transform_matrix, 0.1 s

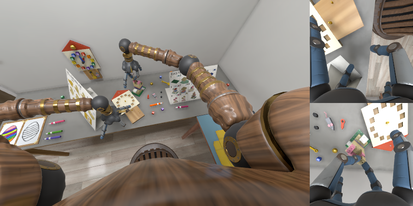R 762 61 181, -1 0 -100, 64 77 0, 11, tips 0 -16 178, 116 0 177, 0 14 178, -116 0 177. L 413 221 103, 0 0 -100, -68 -73 0, 80, tips 0 49 179, 143 0 160, 0 -50 179, -146 0 158. Base. Camera 103 -9 857, 48 -9 -87, -18 -98 0
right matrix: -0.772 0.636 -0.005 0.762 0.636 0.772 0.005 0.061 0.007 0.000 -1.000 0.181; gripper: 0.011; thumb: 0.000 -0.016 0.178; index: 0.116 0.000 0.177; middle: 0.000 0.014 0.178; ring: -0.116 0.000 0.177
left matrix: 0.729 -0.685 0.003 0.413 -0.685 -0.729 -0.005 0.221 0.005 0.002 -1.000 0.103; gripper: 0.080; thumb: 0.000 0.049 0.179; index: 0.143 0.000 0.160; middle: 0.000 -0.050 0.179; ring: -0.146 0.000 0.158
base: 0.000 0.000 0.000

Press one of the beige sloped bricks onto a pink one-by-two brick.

right matrix: -0.768 0.640 -0.009 0.763 0.640 0.768 0.018 0.061 0.019 0.008 -1.000 0.174; gripper: 0.000; thumb: 0.000 -0.009 0.175; index: 0.115 0.000 0.178; middle: 0.000 0.003 0.172
left matrix: 0.729 -0.685 0.003 0.413 -0.685 -0.729 -0.003 0.221 0.004 0.000 -1.000 0.103; gripper: 0.079; index: 0.147 0.000 0.156
